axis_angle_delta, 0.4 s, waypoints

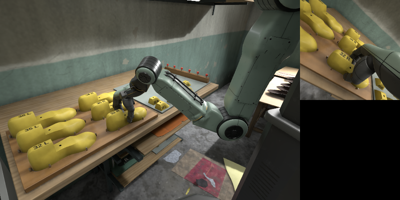R 312 367 52, 1 -1 -100, 90 44 0, 39, tips 20 28 149, 31 85 150, 9 86 150, -13 52 67. Base. Camera -256 448 444, 83 -28 -48, -31 -95 2

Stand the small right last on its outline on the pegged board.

position: -0.1 0.0 1.0; gripper: 4.4; thumb: 0.0 -0.3 0.0; index: 0.0 0.4 0.0; middle: 0.0 0.4 0.0; ring: 0.0 -0.1 0.1
base: 0.0 0.0 0.1
